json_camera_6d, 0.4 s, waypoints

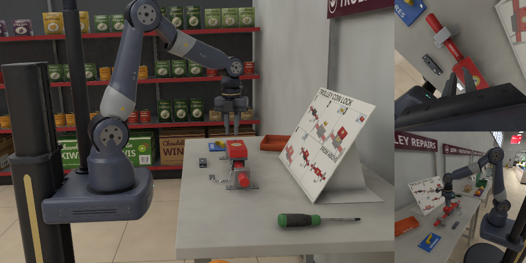R 122 -1 1292, 4 97 24, 95 4 -32, 20. Base. Camera 432, -4 -97 -23
{"arm": {"position": [0.122, -0.001, 1.292], "rotation": [0.316, -0.238, 0.918, 0.948, 0.042, -0.315], "gripper": 0.020}, "base": [0.000, 0.000, 0.000]}

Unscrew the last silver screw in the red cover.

{"arm": {"position": [0.130, 0.010, 1.293], "rotation": [0.502, -0.224, 0.835, 0.864, 0.090, -0.496], "gripper": 0.020}, "base": [0.000, 0.000, 0.000]}
